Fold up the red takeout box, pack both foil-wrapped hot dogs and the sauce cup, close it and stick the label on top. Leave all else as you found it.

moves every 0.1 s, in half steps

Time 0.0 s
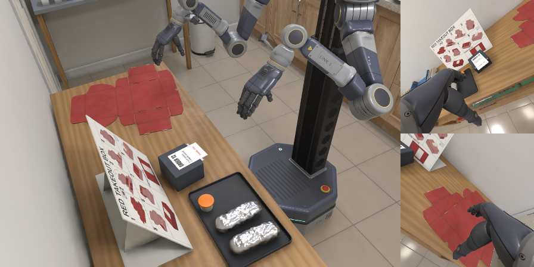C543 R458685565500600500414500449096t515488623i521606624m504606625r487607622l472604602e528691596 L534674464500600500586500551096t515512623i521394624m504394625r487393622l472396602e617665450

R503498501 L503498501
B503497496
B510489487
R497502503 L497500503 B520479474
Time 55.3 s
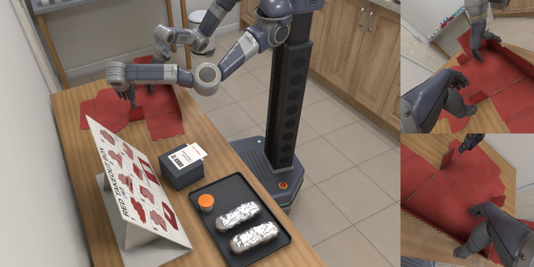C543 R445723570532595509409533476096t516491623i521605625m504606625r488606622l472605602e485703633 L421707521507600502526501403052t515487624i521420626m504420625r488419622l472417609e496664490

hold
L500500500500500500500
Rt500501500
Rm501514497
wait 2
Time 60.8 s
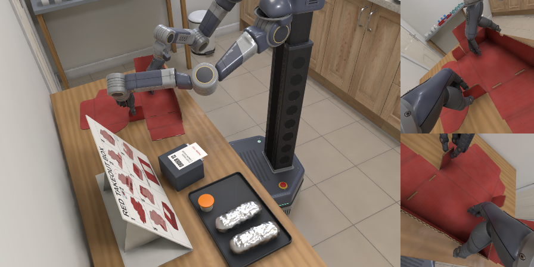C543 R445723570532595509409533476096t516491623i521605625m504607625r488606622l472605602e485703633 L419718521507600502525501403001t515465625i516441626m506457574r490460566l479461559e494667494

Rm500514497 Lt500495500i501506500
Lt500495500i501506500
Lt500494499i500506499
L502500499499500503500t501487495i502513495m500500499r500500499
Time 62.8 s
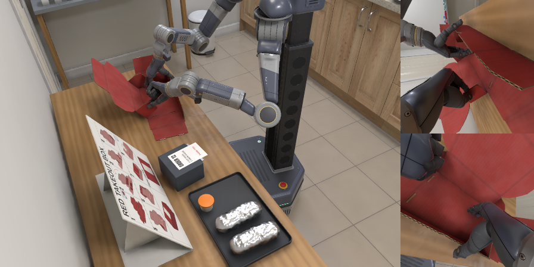C543 R445723570532594509409533475096t515490623i521605625m505607625r488606622l472605602e485703633 L437715525425563480526500403000t514458624i516447626m506455563r490458556l478459551e548702486

Rt502502500m498515497 L524520508
L522524507
Rt501501500 L520526507
L519530506
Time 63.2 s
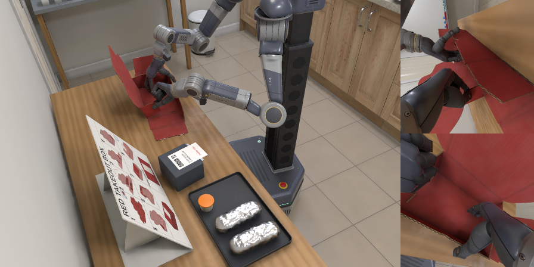C543 R445723569532594509409533475096t516492623i521605625m504607625r488606622l472605602e485703633 L441717526425563480526501403000t514457623i516446626m506455563r490457556l478458551e553705489

L517532504
L513534506t507463478i510542472
Rt499500500 L508528503
Rm498514498
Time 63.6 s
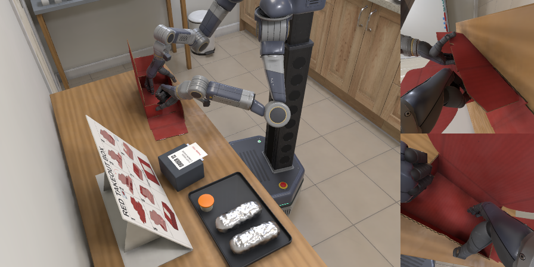C543 R445723569532594509409533475096t516491623i521605625m504607625r488606622l472605602e485703633 L444721527424562480526501403000t514457623i516446626m506455563r490457556l478458551e557707492

hold
Rm498513498
hold
hold
hold
Rm499513498
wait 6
Rm499512498
hold
hold
Lt507464479i510543471
hold
hold
hold
hold
hold
Rm498512498
hold
hold
hold
Rm498511497
hold
hold
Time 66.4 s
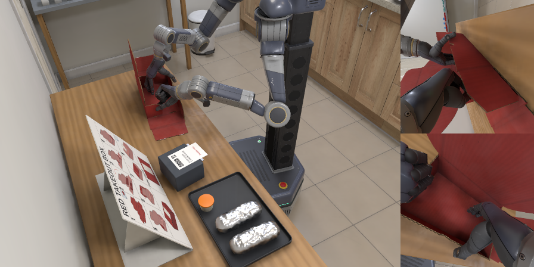C543 R445723569532594509409533475096t516491623i521605625m504607624r488606622l472605602e485703633 L444721527425563480526501403000t514457623i516446626m506455563r490457556l478458551e557707492

L497504497499498496500
Rm499511499 L495494493499494496500
L490490495500494496500
L486488497t506472486i508534481
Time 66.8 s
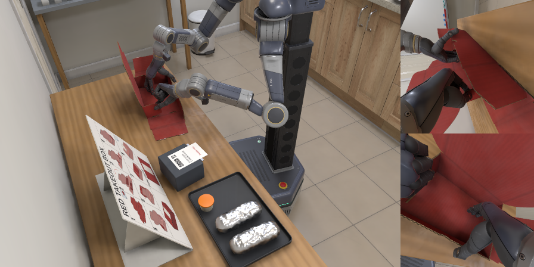C543 R445723569532594509409533475096t516491623i521605625m504606625r488606622l472605602e485703633 L442718526426563478529501404000t515457624i516446626m506455563r490457556l478458551e556707492

L481486494499500496500t502490496i502513495
L478488493t500501500i500499500
L486492497t500501499i500497500
L496498500t500502499i500496500
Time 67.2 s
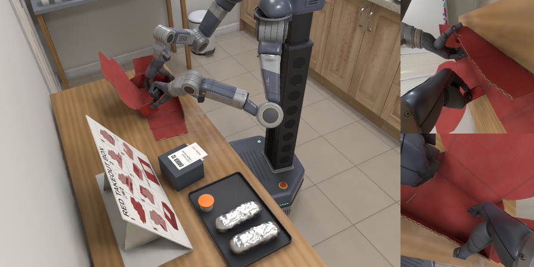C543 R445723569532594509409533475096t516491623i521605625m504606625r488606622l472605602e485703633 L439716525427564478529500404000t514460624i516444626m506455563r490457556l478458551e551704488

Rt499501501 Lt500503499i499496499
Rm498513499 L502496499t500513500i498488499m500501505r500502504l500502504
Rt499502500 L515466501503500497500t501520501i499482500m500501504r500501504l500501503
L528438500509502495500t501523501i500479500m500501508r500502507l501502506
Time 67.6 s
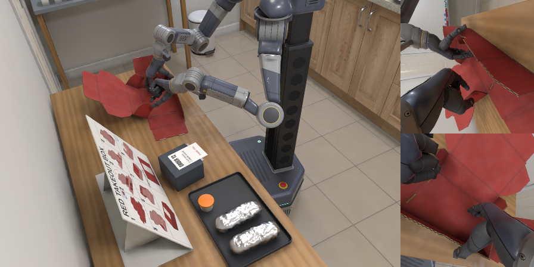C543 R445723569532594508409533475096t515491623i521605625m504606626r488606622l472605602e485703633 L441710525427566480528502404017t515474624i515429625m506456567r490458559l478459554e550703487

L536448499517504489500i500486500m500500505l500501502
Rt500501500 L540470500523506483500m500500506r500500504l501502503
Rm499513498 L540486500527508481500m500500504r500500502l501501503
L539492500527508481500r500500502
